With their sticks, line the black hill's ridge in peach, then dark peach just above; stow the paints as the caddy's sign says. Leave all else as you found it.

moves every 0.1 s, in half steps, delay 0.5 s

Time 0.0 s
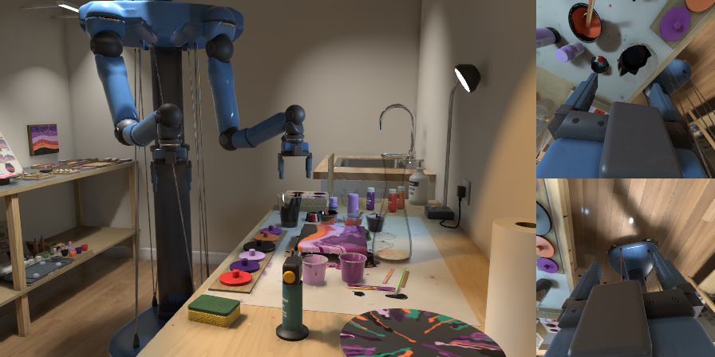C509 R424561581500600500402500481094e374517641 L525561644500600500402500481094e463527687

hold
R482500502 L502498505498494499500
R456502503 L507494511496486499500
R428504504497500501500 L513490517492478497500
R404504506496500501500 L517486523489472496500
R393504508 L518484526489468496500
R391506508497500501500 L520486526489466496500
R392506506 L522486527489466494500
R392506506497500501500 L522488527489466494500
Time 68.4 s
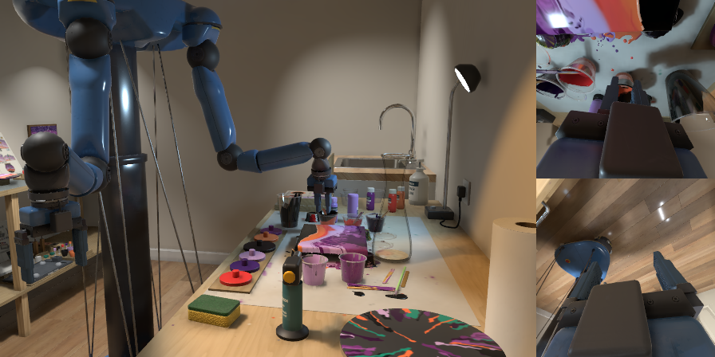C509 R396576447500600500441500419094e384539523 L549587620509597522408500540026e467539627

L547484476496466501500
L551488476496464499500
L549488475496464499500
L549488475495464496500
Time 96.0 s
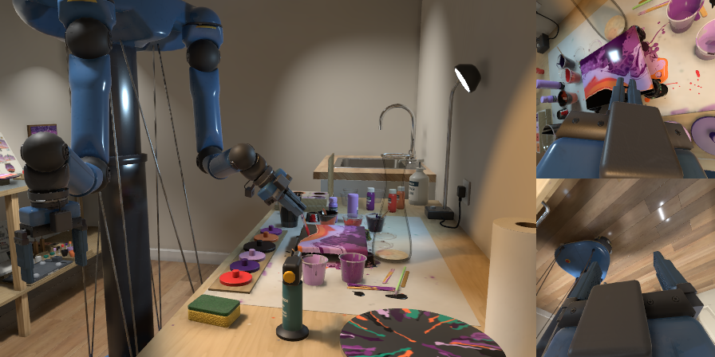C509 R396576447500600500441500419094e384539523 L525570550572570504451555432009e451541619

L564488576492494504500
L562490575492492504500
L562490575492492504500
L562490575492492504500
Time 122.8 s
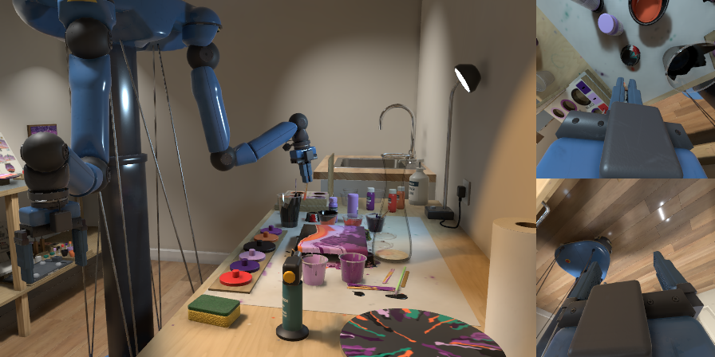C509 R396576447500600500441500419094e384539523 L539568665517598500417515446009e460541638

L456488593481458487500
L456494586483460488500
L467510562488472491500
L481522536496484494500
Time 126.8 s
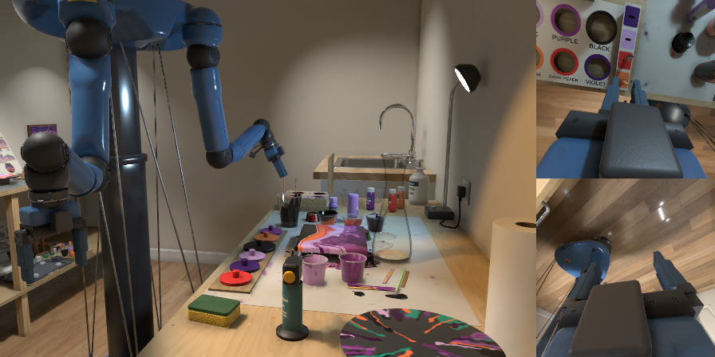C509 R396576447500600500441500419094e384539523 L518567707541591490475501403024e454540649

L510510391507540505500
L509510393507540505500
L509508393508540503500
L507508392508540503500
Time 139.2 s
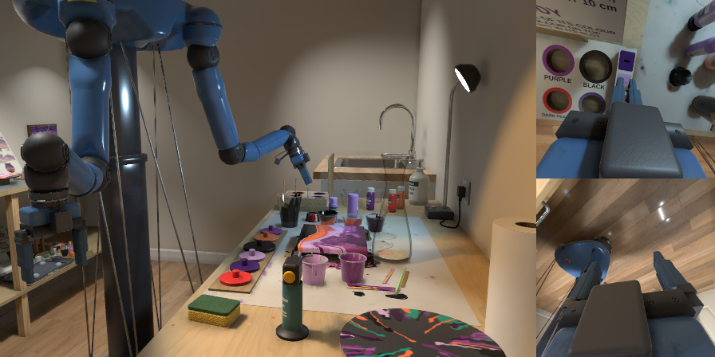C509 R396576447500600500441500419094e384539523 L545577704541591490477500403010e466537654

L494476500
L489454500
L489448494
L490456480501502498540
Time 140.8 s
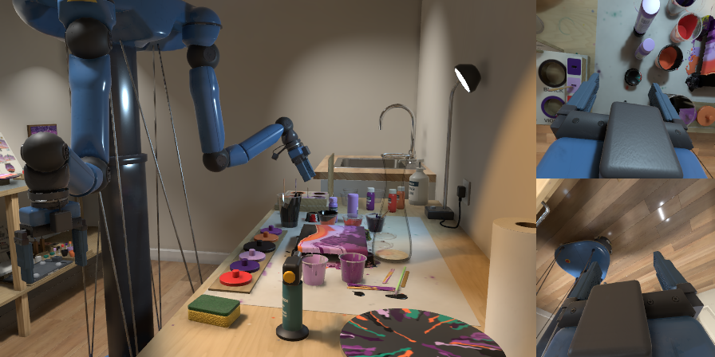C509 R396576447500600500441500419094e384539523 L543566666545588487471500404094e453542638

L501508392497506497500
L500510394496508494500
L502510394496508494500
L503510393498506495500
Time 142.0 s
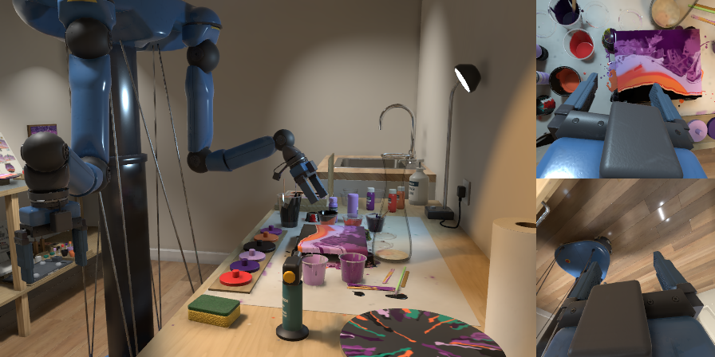C509 R396576447500600500441500419094e384539523 L543572596551583477458500409094e439542635

L503510393498508495500
L502510394497506497500
L502510394497506497500
L502510394497506497500
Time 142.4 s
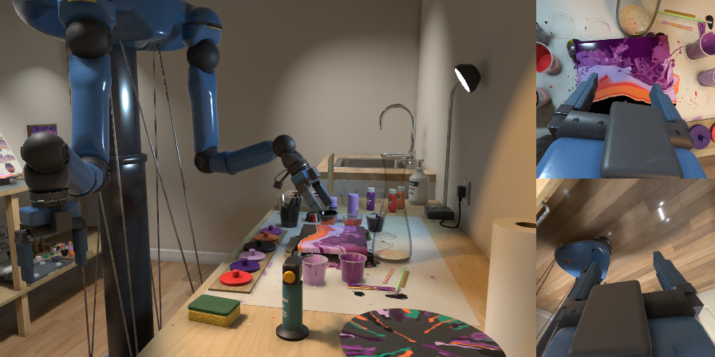C509 R396576447500600500441500419094e384539523 L544575569553580472453500412094e448542630

L503510393497506497500
L503512393496506494500
L506516396497506497500
L512520402497506497500
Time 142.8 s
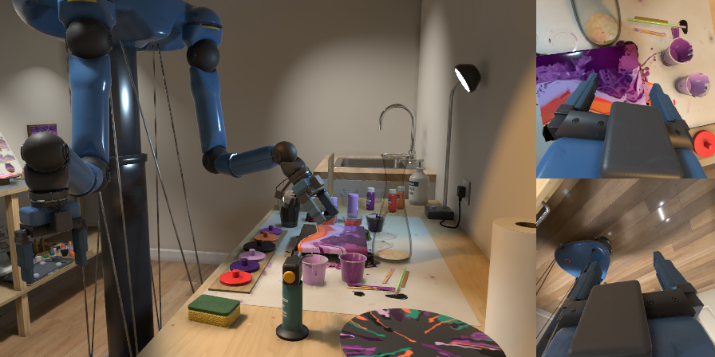C509 R396576447500600500441500419094e384539523 L544577548554578469450500414094e455541624

L516524427
L514524454498504499500
L512514479
hold
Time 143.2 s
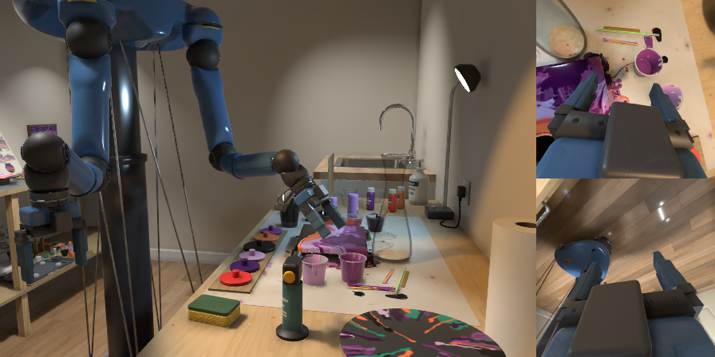C509 R396576447500600500441500419094e384539523 L545580525555576465446500416094e462538610

hold
hold
hold
hold
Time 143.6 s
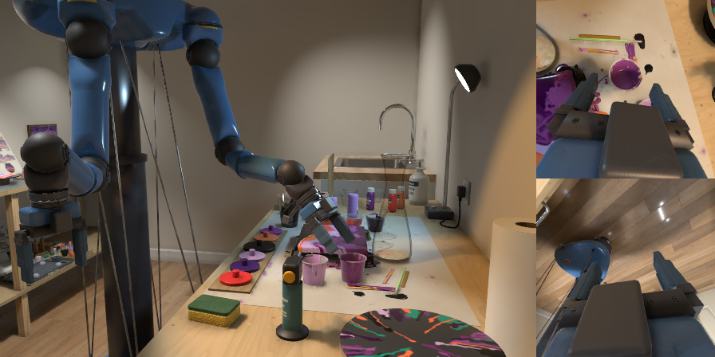C509 R396576447500600500441500419094e384539523 L548585510555574462443500418094e469532598

L509512493500500500497
L519522488
L522526487
L522528487500500500497
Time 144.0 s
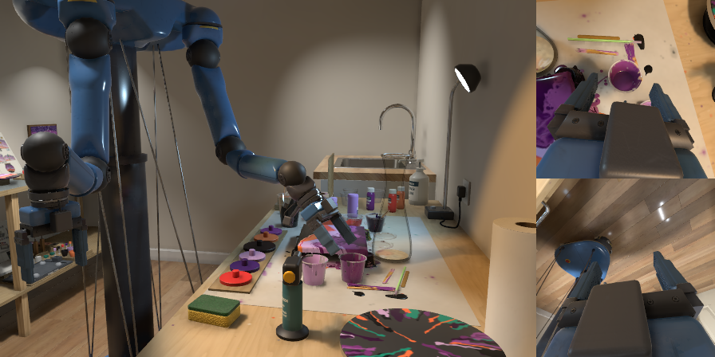C509 R396576447500600500441500419094e384539523 L548585510555574462443500418094e470531597

L520526486
L515518488500500500497
L506510494
L500502500500500500497
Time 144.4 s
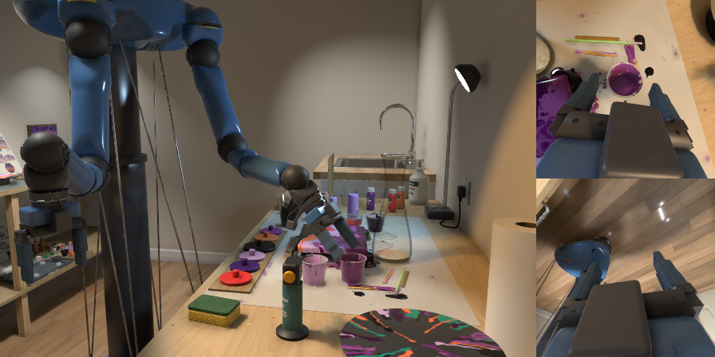C509 R396576447500600500441500419094e384539523 L551589508555574462443500418091e473528593

hold
L500498500500500500497
L500500500
L500500500500500500497
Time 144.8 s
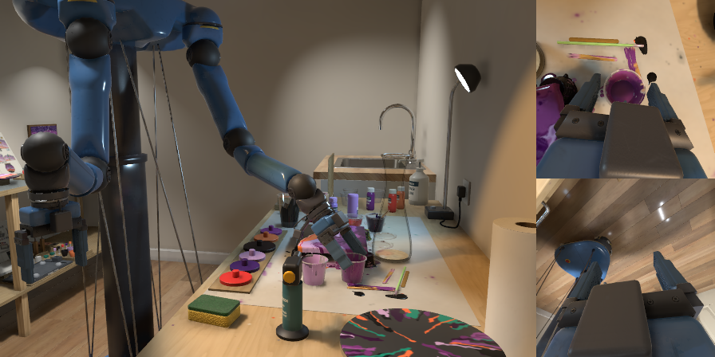C509 R396576447500600500441500419094e384539523 L555593505555574462443500418085e477524589

hold
L500500500500500500497
hold
L500498500500500500497
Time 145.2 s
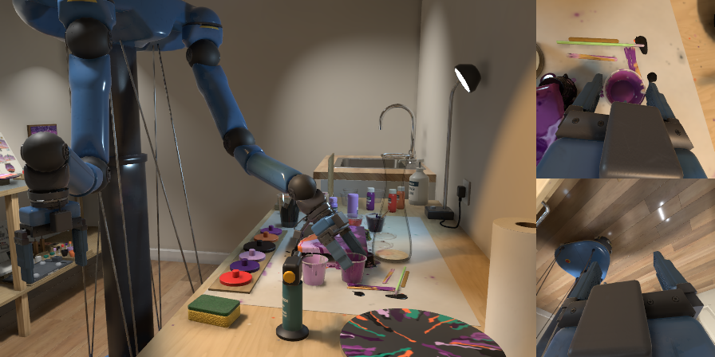C509 R396576447500600500441500419094e384539523 L555593506555574462443500418079e477524589

hold
L500498500500500500497
hold
hold
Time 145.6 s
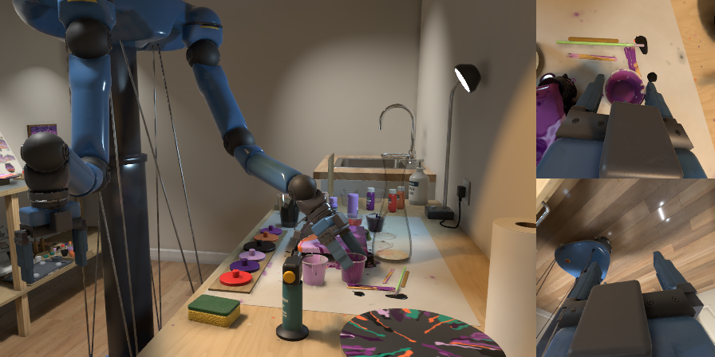C509 R396576447500600500441500419094e384539523 L555594505555574462443500418073e477524589

hold
hold
hold
L499498502
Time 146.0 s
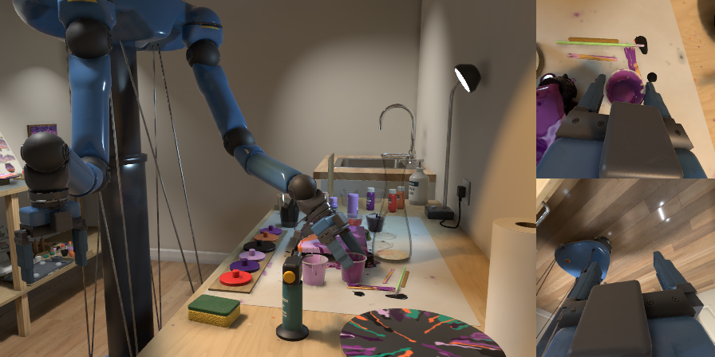C509 R396576447500600500441500419094e384539523 L555594505555575462443500418068e477524589

hold
hold
hold
L499480502
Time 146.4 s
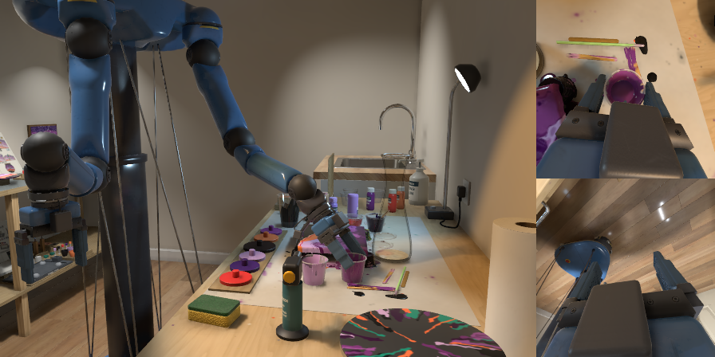C509 R396576447500600500441500419094e384539523 L555594505555575462443500418068e477524589

L500460506
L498452529500496500500
L496452558500492500500
L495456585500488500500
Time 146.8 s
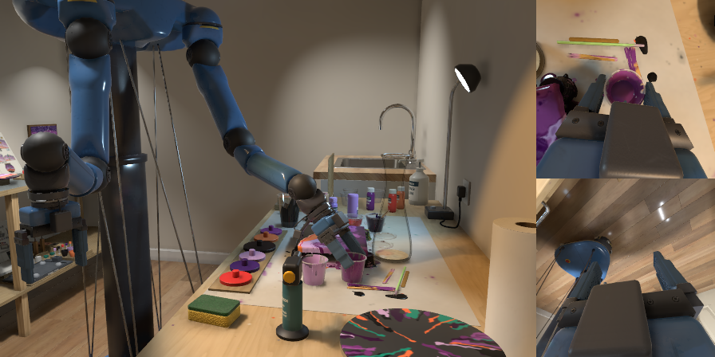C509 R396576447500600500441500419094e384539523 L555593506555575462443500418068e477524589

L495462602501486498500
L494470611500486500500
L495474613500486500500
L495478613500486500500
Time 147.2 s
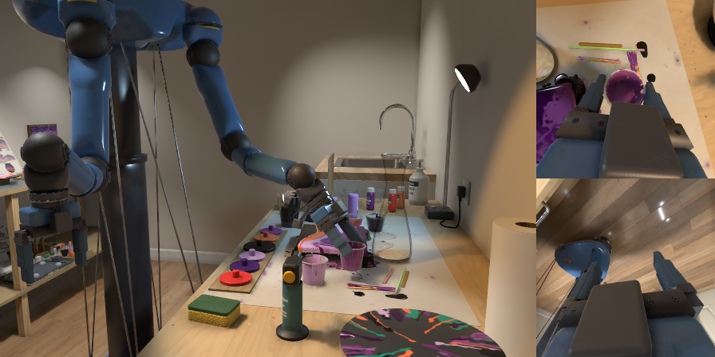C509 R396576447500600500441500419094e384539523 L554584512556575464446500416068e473530596

L495480613501484498500
L497484616501484498500
L497486616500486500500
L497488614500486500500
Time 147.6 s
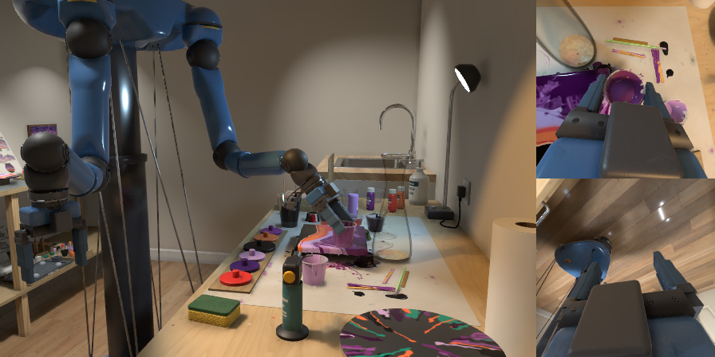C509 R396576447500600500441500419094e384539523 L553577532559575469453500412068e466536608

L497488614500484500500
L499490616502484501500
L499490614503484499500
L501490615501484498500
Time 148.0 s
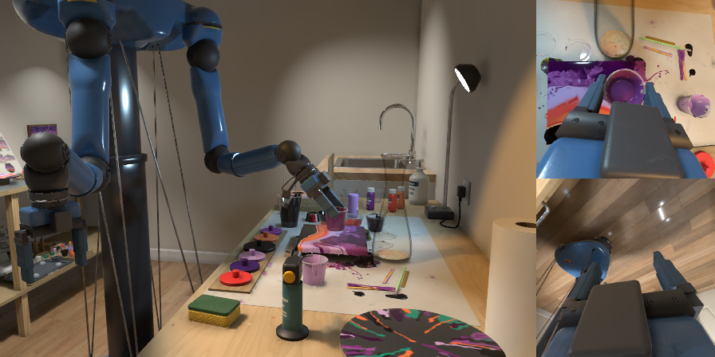C509 R396576447500600500441500419094e384539523 L552573557562574475463500407068e457541622

L504490614500486500500
L506488615500486500500
L507484615502484501500
L508482613502484501500
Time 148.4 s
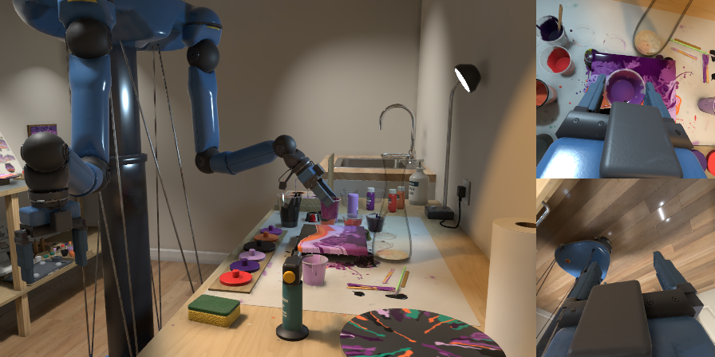C509 R396576447500600500441500419094e384539523 L551571582564575482473500404068e447542632

L509482612501484498500
L508480613501484498500
L508480613502486501500
L506476613502486501500
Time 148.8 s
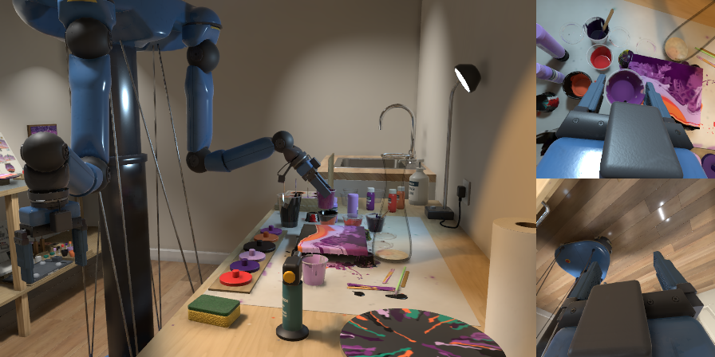C509 R396576447500600500441500419094e384539523 L551568607566574489484499401068e438542635

L504476612500486500500
L504476612500486500500
L502476611502486501500
L500478613502486501500
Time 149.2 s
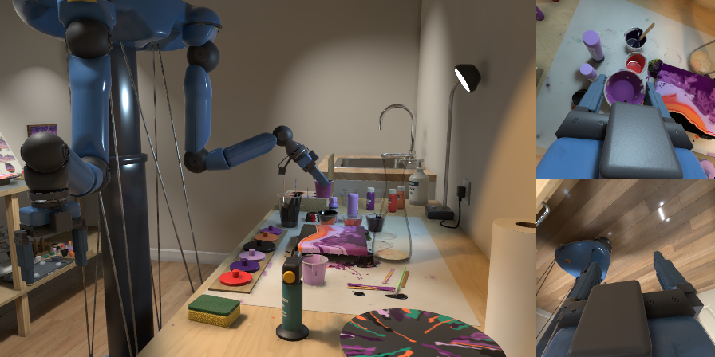C509 R396576447500600500441500419094e384539523 L553564632567574496495500400068e436542633

L500482613500486500500
L501486615500486500500
L502492613502486501500
L504500614502486501500
